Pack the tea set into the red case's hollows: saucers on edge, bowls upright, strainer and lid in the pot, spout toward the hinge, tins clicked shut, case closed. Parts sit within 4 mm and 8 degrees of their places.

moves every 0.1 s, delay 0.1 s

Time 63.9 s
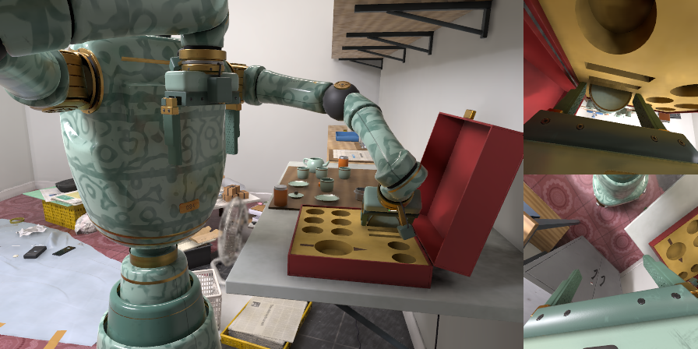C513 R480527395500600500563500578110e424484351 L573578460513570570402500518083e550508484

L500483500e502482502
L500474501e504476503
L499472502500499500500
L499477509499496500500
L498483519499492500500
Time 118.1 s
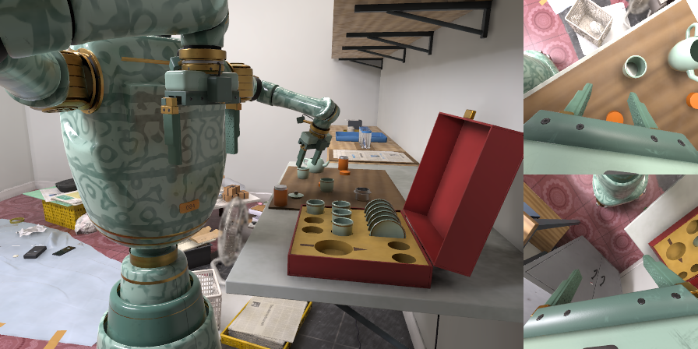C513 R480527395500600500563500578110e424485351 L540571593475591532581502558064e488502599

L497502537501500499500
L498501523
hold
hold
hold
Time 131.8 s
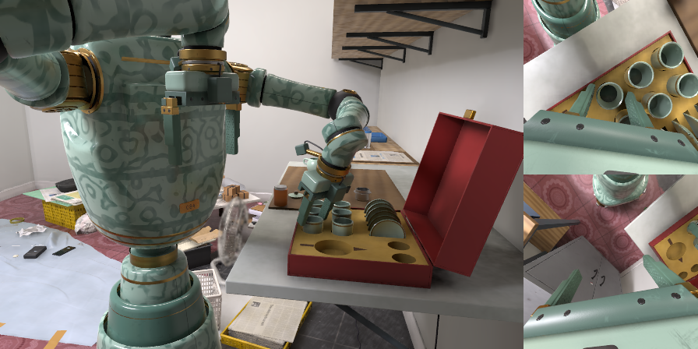C513 R480527395500600500563500578110e424485351 L530572455477591534582499557055e557511507

L508486523500501501500
L513492536500501502500
L517496546e503499549
L518498553500501501500
L518500556
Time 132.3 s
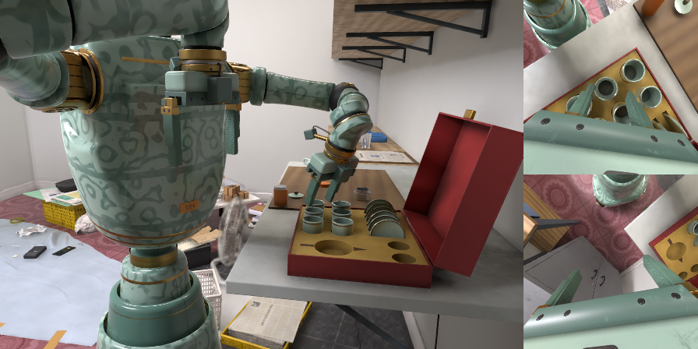C513 R480527395500600500563500578110e424485351 L537568476476591533583502556055e559508529

L518500557
L517500557501501501508
L515501557
L514501558501500501507
L513500558
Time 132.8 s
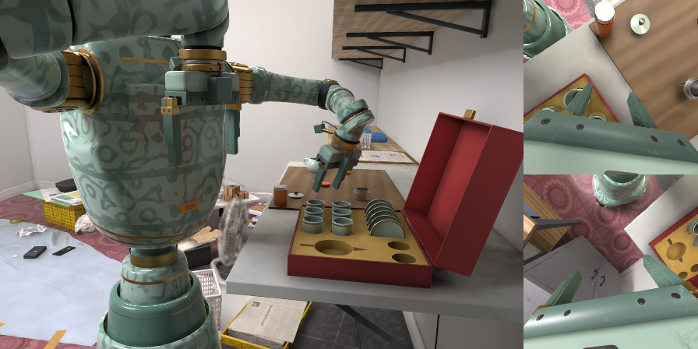C513 R480527395500600500563500578110e424485351 L546569507474591533583503556068e549505559

L512499559500500501505
L511499559
L510499559501501500504
L509499559
L509499559501501500504
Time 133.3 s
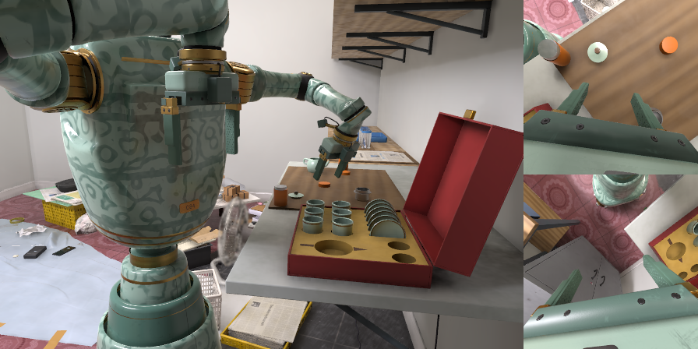C513 R480527395500600500563500578110e424485351 L551568539474591532583504555077e531498582

L509499559
L508500559501500500505
L507500559e469494518
L506499559501501500507e471497515
L506499559501501499500e474498512
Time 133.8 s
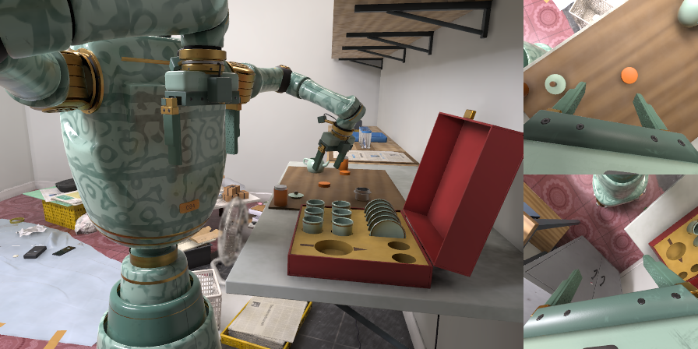C513 R480527395500600500563500578110e424485351 L555568568473591533583505555093e517494591

L505499559e474500511
L504499559e477502509
L503499560500501499500e481504507
L502499560501501498500e482506506
L501500559501501498500
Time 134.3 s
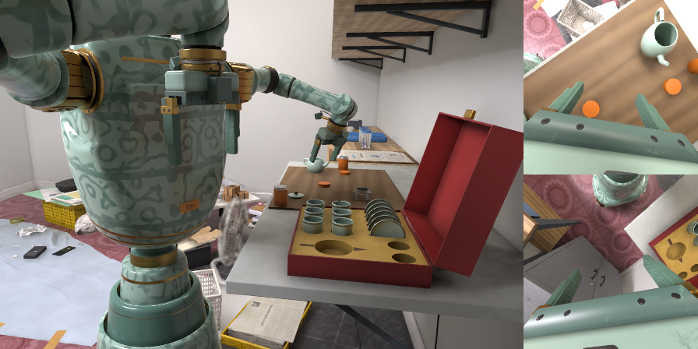C513 R480527395500600500563500578110e424485351 L556568604475591533584504554093e502495596

L501500559501501498500
L500500559501501498500
L498501557501501498500e497513501
L498501549501501498500
L498502536501501498500
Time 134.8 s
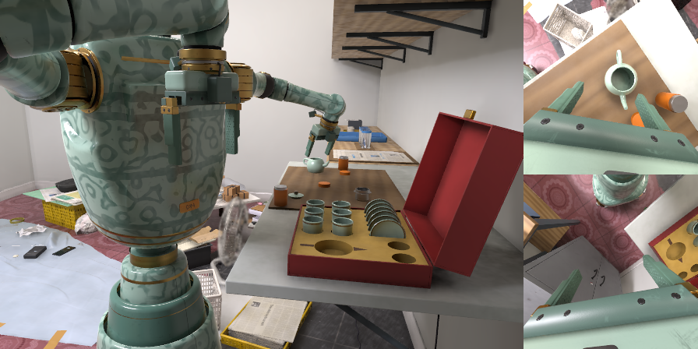C513 R480527396500600500563500578110e424485351 L555568634477592533585502553093e500500597

L499501521
L500500509
hold
hold
hold
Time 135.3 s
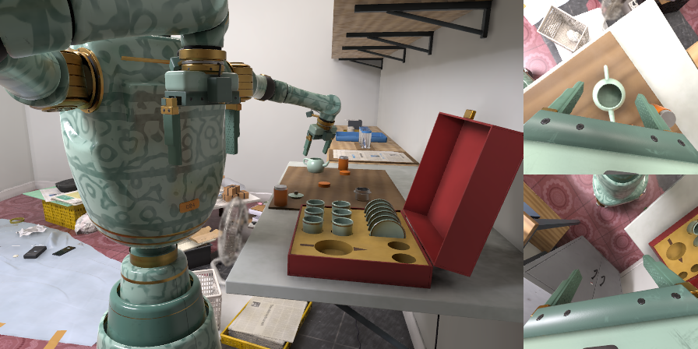C513 R480527395500600500563500578110e424485351 L555569640479592534585501552093e500501597

hold
hold
L501499499
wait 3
L500507500501501500500
L500513501501502500500
